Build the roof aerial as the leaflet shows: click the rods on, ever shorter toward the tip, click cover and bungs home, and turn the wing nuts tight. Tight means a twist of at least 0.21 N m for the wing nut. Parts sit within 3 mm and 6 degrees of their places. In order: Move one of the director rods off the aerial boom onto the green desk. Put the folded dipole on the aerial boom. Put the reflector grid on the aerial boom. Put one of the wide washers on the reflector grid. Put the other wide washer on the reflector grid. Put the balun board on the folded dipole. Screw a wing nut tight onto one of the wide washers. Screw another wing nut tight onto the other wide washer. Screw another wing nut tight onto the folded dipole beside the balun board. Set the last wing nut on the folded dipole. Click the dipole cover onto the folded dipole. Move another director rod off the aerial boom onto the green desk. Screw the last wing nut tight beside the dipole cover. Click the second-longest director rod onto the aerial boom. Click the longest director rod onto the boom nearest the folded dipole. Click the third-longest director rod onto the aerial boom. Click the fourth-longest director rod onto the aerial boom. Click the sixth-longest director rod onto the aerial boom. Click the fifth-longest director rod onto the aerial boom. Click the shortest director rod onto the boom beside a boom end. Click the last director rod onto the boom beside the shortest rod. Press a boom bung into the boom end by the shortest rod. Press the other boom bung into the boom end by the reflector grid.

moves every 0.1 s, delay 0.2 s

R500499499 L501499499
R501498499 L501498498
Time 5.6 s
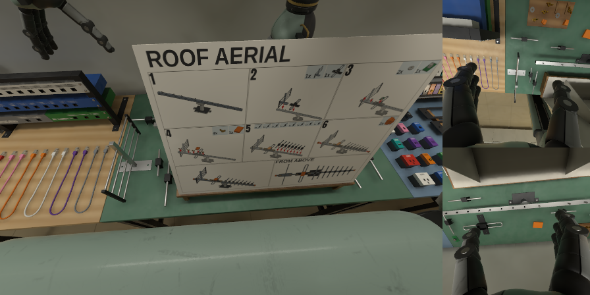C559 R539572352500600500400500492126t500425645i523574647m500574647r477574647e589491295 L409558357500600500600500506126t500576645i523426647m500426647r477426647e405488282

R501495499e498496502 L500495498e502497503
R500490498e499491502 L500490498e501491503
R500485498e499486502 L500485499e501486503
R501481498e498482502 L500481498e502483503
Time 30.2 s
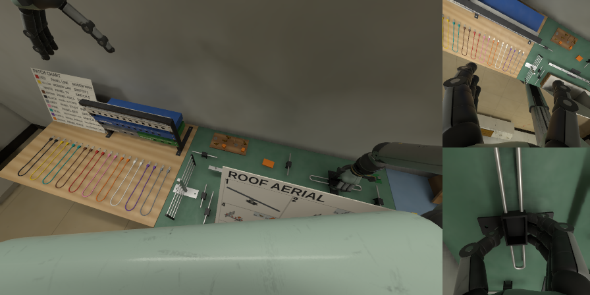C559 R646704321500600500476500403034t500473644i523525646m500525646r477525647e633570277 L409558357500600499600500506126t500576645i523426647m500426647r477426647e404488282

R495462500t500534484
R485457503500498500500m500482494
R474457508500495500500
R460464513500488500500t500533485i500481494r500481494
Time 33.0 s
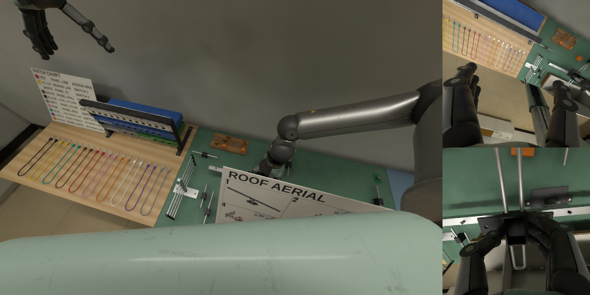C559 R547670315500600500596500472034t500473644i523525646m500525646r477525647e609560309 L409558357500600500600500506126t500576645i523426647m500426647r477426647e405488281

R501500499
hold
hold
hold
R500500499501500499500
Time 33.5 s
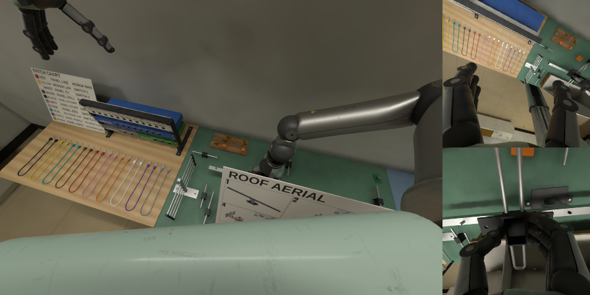C559 R547670315500600500596500472034t500473644i523525646m500525646r477525647e610560308 L409558357500600499600500506126t500576645i523426647m500426647r477426647e405488281

R499502500
R499504499500500499500
R500504499500500499500
R500504499
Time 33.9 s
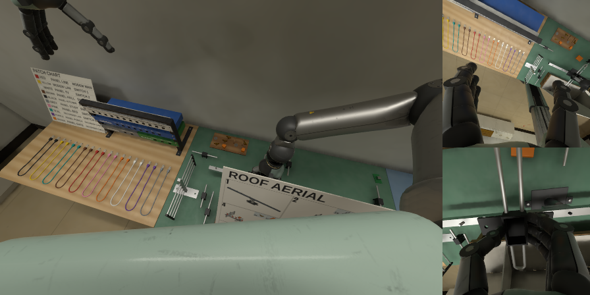C559 R547671315501600500596499472034t500473644i523525646m500525646r477525647e609561309 L409558357500600500600500506126t500576645i523426647m500426647r477426647e405488281

R500503499
R500502499
R500499499
hold
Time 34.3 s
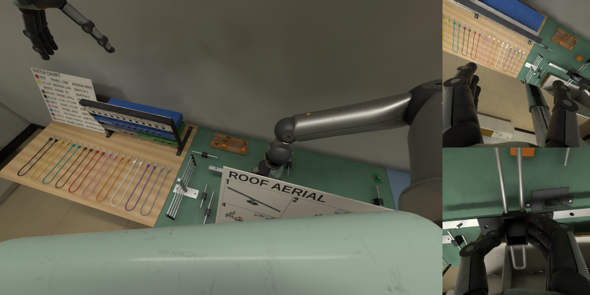C559 R547673315502600500596499472034t500473644i523525646m500525646r477525646e608562310 L409558357500600500600500506126t500576645i523426647m500426647r477426647e405488281

hold
hold
hold
hold
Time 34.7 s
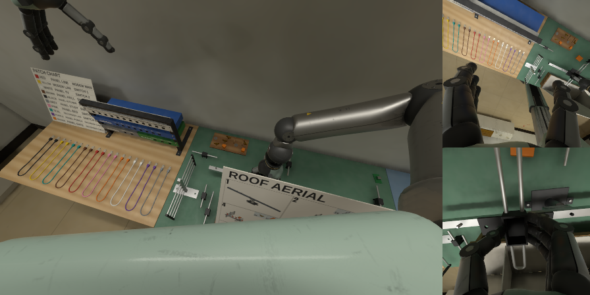C559 R547673315502600500596499472034t500473644i523525646m500525646r477525647e608562309 L409558357500600499600500506126t500576645i523426647m500426647r477426647e405488281

hold
R500497499
R500496499
R500497500
R500498500500499499500
hold
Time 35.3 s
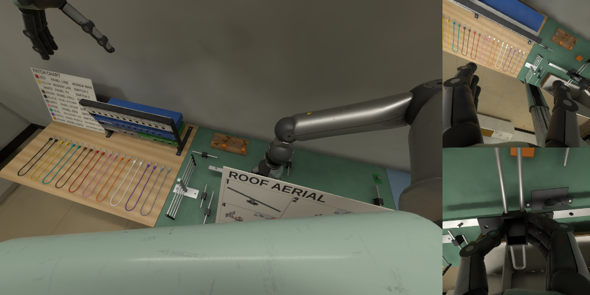C559 R547672315502600500596499472034t500473644i523525646m500525646r477525647e608561309 L409558357500600499600500506126t500576645i523426647m500426647r477426647e405488281

R500500499500500500500
R500502499
R500503499
R500502499
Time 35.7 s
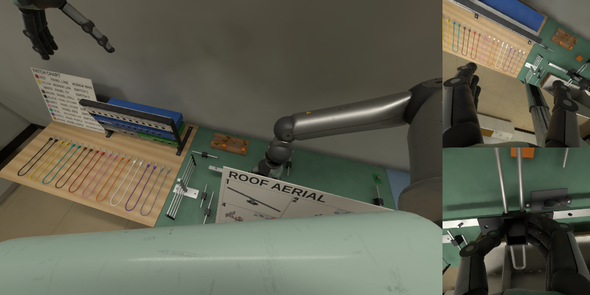C559 R547672315502600500596498473034t500473644i523525646m500525646r477525647e607561310 L409558357500600499600500506126t500576645i523426647m500426647r477426647e405488281

R500502499
R500499499
hold
hold
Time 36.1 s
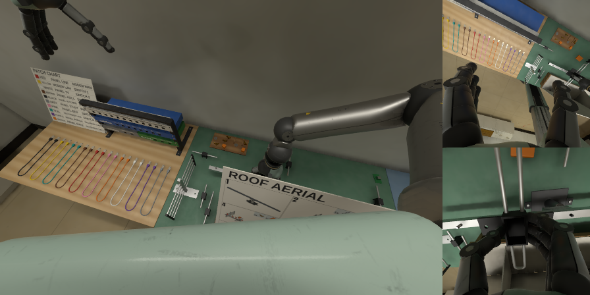C559 R547673315502600500596498473034t500473644i523525646m500525646r477525646e607562310 L409558357500600500600500506126t500576645i523426647m500426647r477426647e405488282

hold
hold
hold
hold
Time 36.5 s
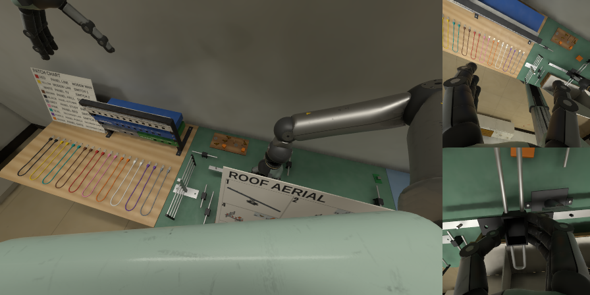C559 R547673315502600500596498473034t500473644i523525646m500525646r477525647e607562310 L409558357500600499600500506126t500576645i523426647m500426647r477426647e405488281

R500497499
R499496498t500531487i500481494r500480493
R498496498
R498498498
hold
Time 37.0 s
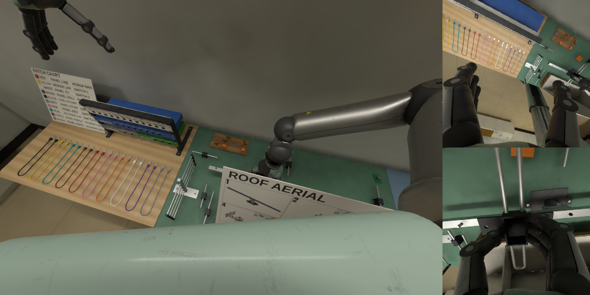C559 R547672315502600500596498473034t500473644i523524646m500525646r477525646e607562310 L409558357500600499600500506126t500576645i523426647m500426647r477426647e405488281

R500501499
hold
R500501499
R500502499
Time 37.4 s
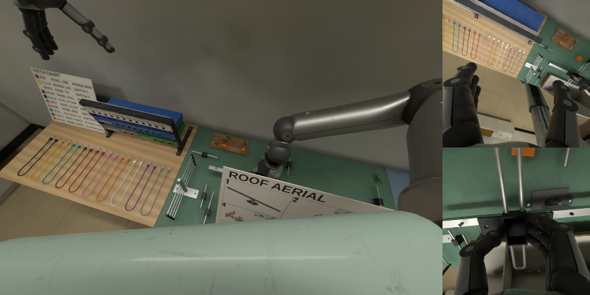C559 R546672315502600500596498473034t500473644i523524646m500525646r477525646e607562310 L409558357500600500600500506126t500576645i523426647m500426647r477426647e405488281

R500502499
R500499499
hold
hold
hold
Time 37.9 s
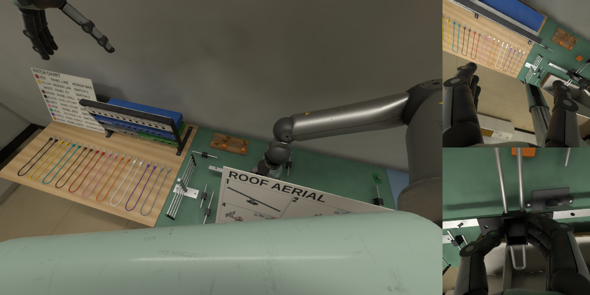C559 R546673315502600500596498473034t500473644i523524646m500525646r477525646e607562310 L409558357500600500600500506126t500576645i523426647m500426647r477426647e405488282

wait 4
R500500499
R500501499
hold
hold
hold
R500500499
R501499499
hold
R500498498
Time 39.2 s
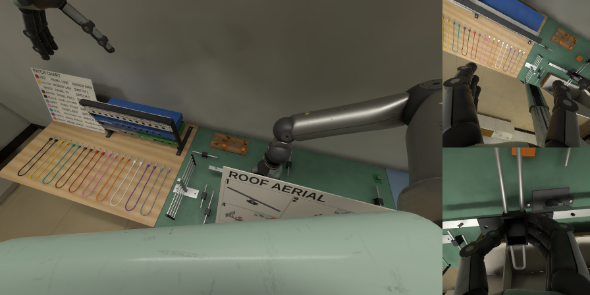C559 R546673315502600500596498473034t500473644i523524646m500525646r477525646e607562310 L409558357500600500600500506126t500576645i523426647m500426647r477426647e405488282

R499498497
R499499498
R499501499
hold
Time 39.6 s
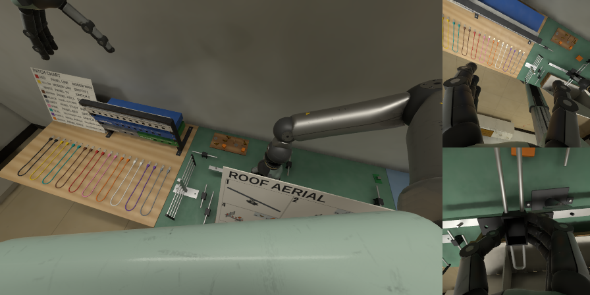C559 R546672315502600500596498473034t500473644i523524646m500525646r477525646e607562310 L409558357500600499600500506126t500576645i523426647m500426647r477426647e405488281

R500501499
R501501499
R501500500
R499499500
R500499500
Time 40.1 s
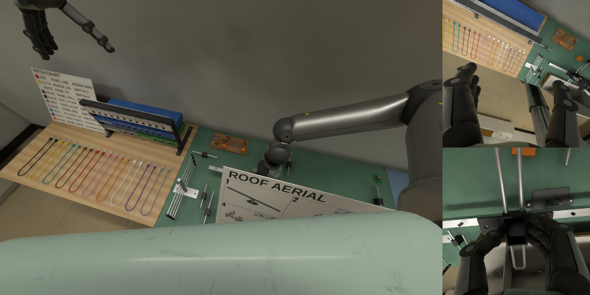C559 R546673315502600500596498473034t500473644i523524646m500525646r477525646e607562310 L409558357500600500600500506126t500576645i523426647m500426647r477426647e405488282

R501498501
hold
R500499500
R500500499
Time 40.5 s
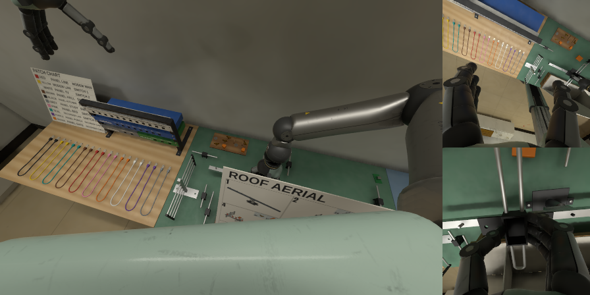C559 R546672316502600500596498473034t500473644i523524646m500525646r477525646e607562310 L409558357500600499600500506126t500576645i523426647m500426647r477426647e405488281

R500501499
R500501499
R500501499
R500501498
R501500498
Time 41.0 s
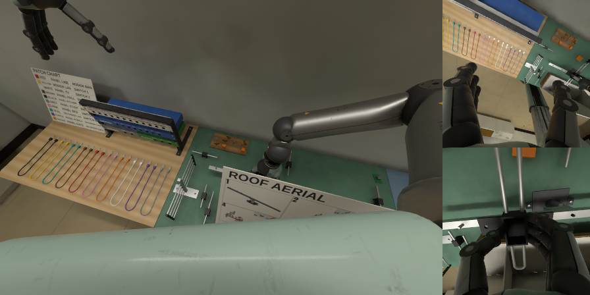C559 R546673316502600500596498473034t500473644i523525646m500525646r477525646e607562310 L409558357500600500600500506126t500576645i523426647m500426647r477426647e405488282

hold
R501499498
R502498498
R502498497
R501499497
R500500498
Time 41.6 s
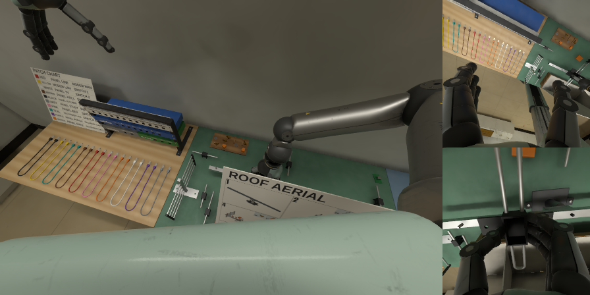C559 R547673315502600500596498473034t500473644i523524646m500525646r477525646e607562310 L409558357500600499600500506126t500576645i523426647m500426647r477426647e405488281

R500501499
R500501500
R500502500
R499501500
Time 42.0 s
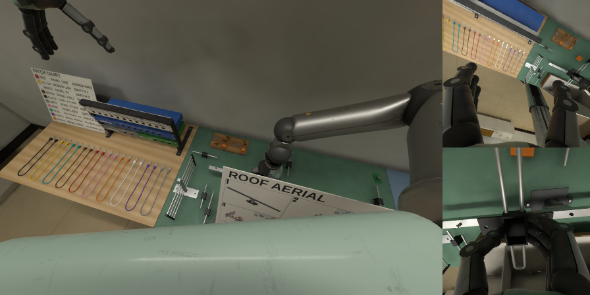C559 R547673315502600500596498473034t500473644i523525646m500525646r477525646e608562310 L409558357500600500600500506126t500576645i523426647m500426647r477426647e405488281

R499500500
R499499499
R500499499
R499498498
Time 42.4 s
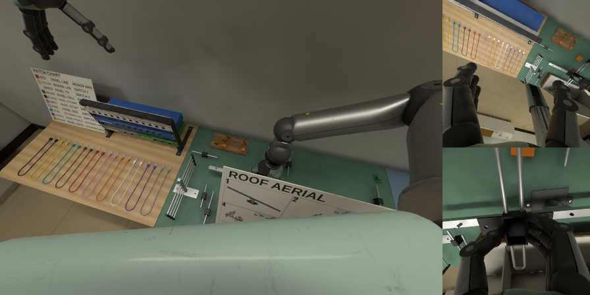C559 R547673315502600500596498473034t500473644i523525646m500525646r477525646e607562310 L409558357500600500600500506126t500576645i523426647m500426647r477426647e405488282

R498498497
R499499498i500480493r500480492
R500501498
hold
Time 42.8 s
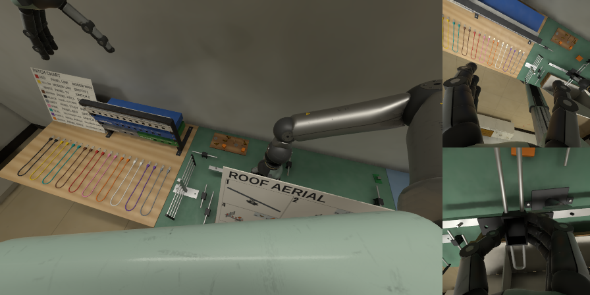C559 R546672315502600500596498473034t500473644i523524646m500525646r477525646e607562310 L409558357500600499600500506126t500576645i523426647m500426647r477426647e405488281

R500501499
hold
R501501499
R501500500
R500499500t500532486r500479492
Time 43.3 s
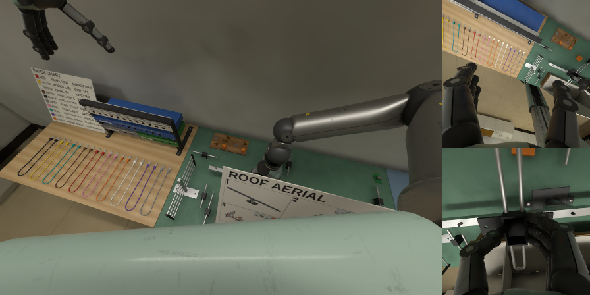C559 R546673315502600500596498473034t500473644i523524646m500525646r477525646e607563310 L409558357500600500600500506126t500576645i523426647m500426647r477426647e405488282

R499499499
hold
R499498499
R499499500
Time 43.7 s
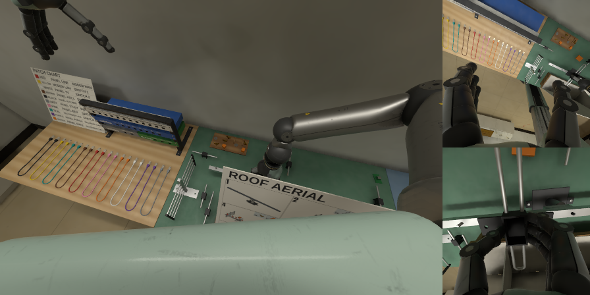C559 R546673315502600500596498473034t500473644i523524646m500525646r477525646e607562310 L409558357500600499600500506126t500576645i523426647m500426647r477426647e405488281

hold
R500501499
R500501499
R500501499
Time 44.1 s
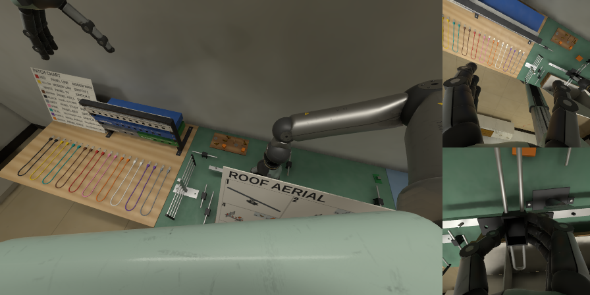C559 R546673315502600500596498473034t500473644i523524646m500525646r477525646e607562310 L409558357500600500600500506126t500576645i523426647m500426647r477426647e405488281

R501501498
R500500499
R500499500
hold
R501498500
R500498500
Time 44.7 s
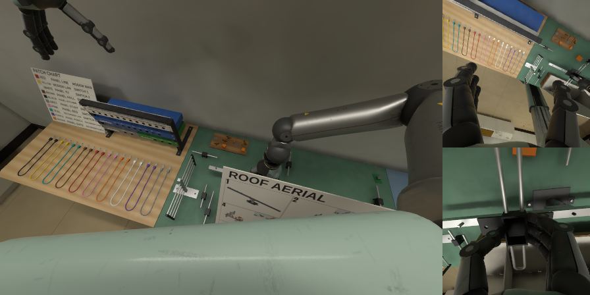C559 R546673315502600500596498473034t500473644i523524646m500525646r477525646e607563310 L409558357500600499600500506126t500576645i523426647m500426647r477426647e405488282

R500500500
hold
R500501499
R500501499i500479492
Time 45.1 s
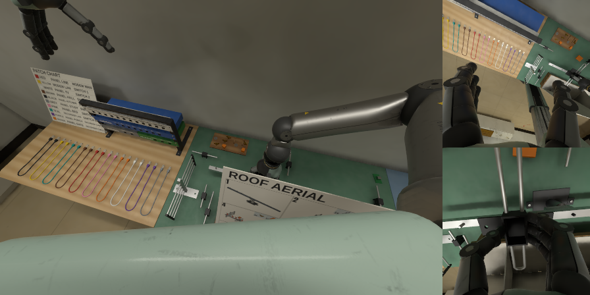C559 R546673316502600500596498473034t500473644i523524646m500525646r477525646e607562310 L409558357500600499600500506126t500576645i523426647m500426647r477426647e405488281

R500501498
hold
R501499499
R502499500
hold
R501498499
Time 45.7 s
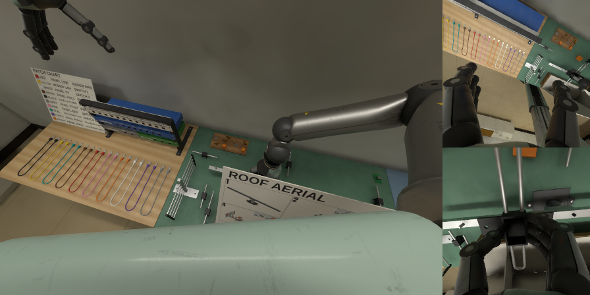C559 R546673316502600500596498473034t500473644i523524646m500525646r477525646e607563310 L409558357500600500600500506126t500576645i523426647m500426647r477426647e405488282

hold
R501499499
R501501499
hold
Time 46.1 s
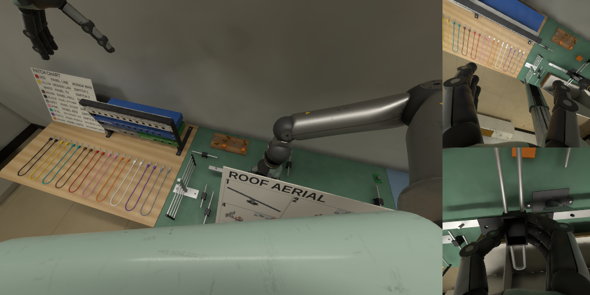C559 R546672316502600500596498473034t500473644i523524646m500525646r477525646e607562310 L409558357500600499600500506126t500576645i523426647m500426647r477426647e405488281

R500501499
hold
R499501498
R499500499
R501499499
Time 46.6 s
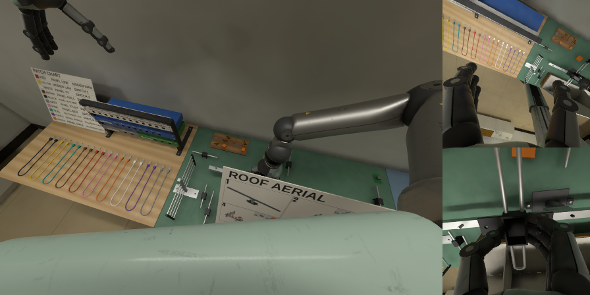C559 R547673316502600500596498473034t500473644i523524646m500525646r477525646e607562310 L409558357500600500600500506126t500576645i523426647m500426647r477426647e405488282

hold
R501499498
R501498497
hold
R500500498
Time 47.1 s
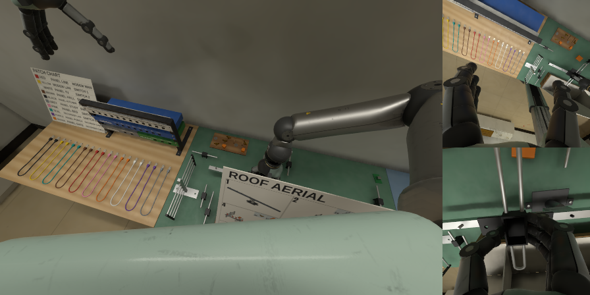C559 R547673316502600500596498473034t500473644i523524646m500525646r477524646e608562309 L409558357500600499600500506126t500576645i523426647m500426647r477426647e405488281

R500501499
R500501499
R500501499
hold
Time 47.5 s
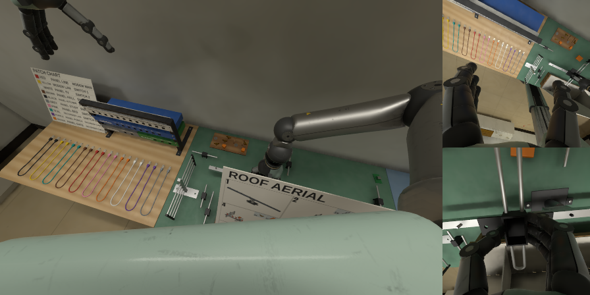C559 R547673315502600500596498473034t500473644i523524646m500525646r477525646e608563309 L409558357500600500600500506126t500576645i523426647m500426647r477426647e405488281

R499500500
R500499499
R500499498
hold
R499498497
hold
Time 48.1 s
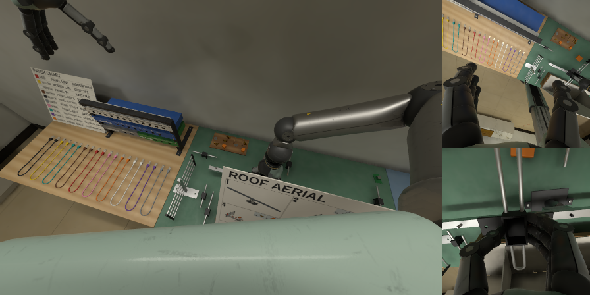C559 R547673315502600500596498473034t500473644i523524646m500525646r477524646e608562309 L409558357500600499600500506126t500576645i523426647m500426647r477426647e405488281

R500500498
R500501499
R500501499
R500501499
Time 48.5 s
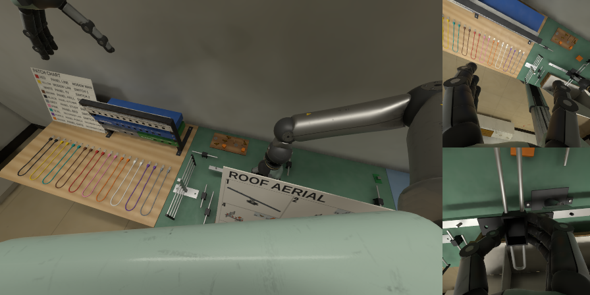C559 R547673315502600500596498473034t500473644i523524646m500525646r477525646e608563309 L409558357500600500600500506126t500576645i523426647m500426647r477426647e405488281

R501501499
hold
R500499499
R500499498
R500499498
R499498497
R499499498
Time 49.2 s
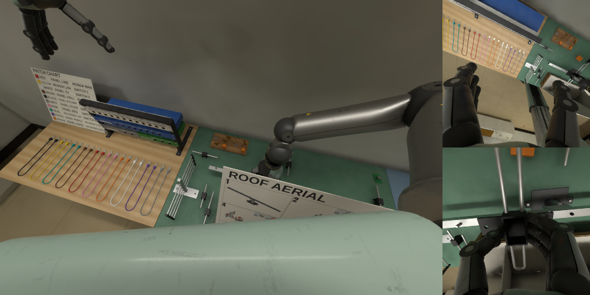C559 R547673315502600500596498473034t500473644i523524646m500525646r477524646e608563309 L409558357500600499600500506126t500576645i523426647m500426647r477426647e405488281

R499500499
R499501499
R500501499
R500501499
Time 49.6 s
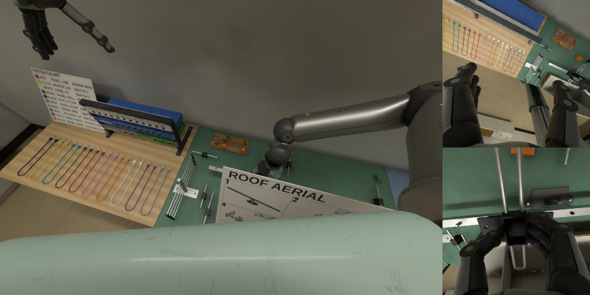C559 R547673314502600500596498473034t500473644i523524646m500525646r477525646e608563310 L409558357500600500600500506126t500576645i523426647m500426647r477426647e405488281

R500501500
R499499500
hold
R499499499
R498498499
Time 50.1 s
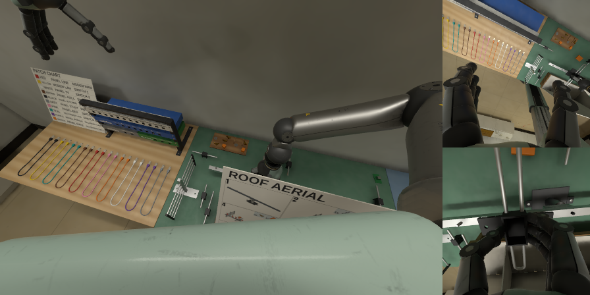C559 R546673315502600500596498473034t500473644i523524646m500525646r477525646e607563310 L409558357500600500600500506126t500576645i523426647m500426647r477426647e405488282

R498498500
R499499500
R501500499
R501501498
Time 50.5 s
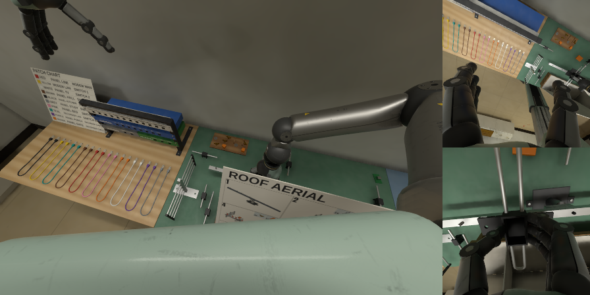C559 R546672315502600500596498473034t500473644i523524646m500525646r477524646e607563310 L409558357500600499600500506126t500576645i523426647m500426647r477426647e405488281

R500501499
R500502499
R501501498
R500500499
R499499500
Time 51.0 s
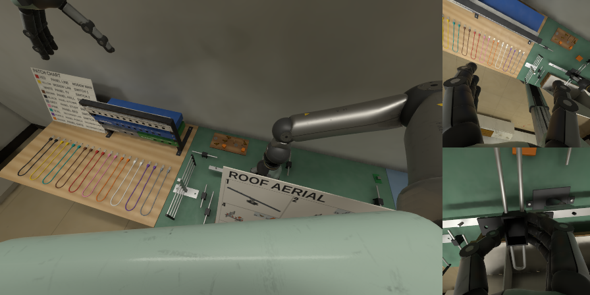C559 R546673315502600500596498473034t500473644i523524646m500525646r477525646e607563310 L409558357500600500600500506126t500576645i523426647m500426647r477426647e405488282

R500499500
R500499500
R500498501
R500499500
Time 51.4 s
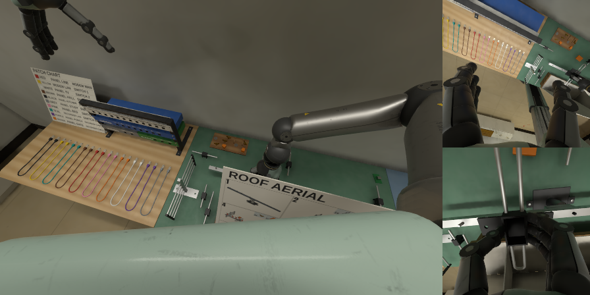C559 R546673315502600500596498473034t500473644i523524646m500525646r477525646e607563310 L409558357500600499600500506126t500576645i523426647m500426647r477426647e405488281

R500500499
R500501498
R500501499
R500501499
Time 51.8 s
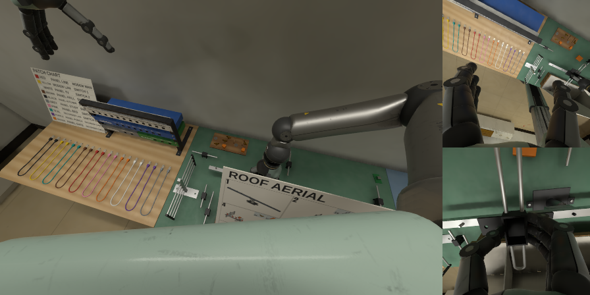C559 R546673315502600500596498473034t500473644i523524646m500525646r477525646e607563310 L409558357500600500600500506126t500576645i523426647m500426647r477426647e405488281

R500501498
R501500499
R501499501
R500499500
R501498500
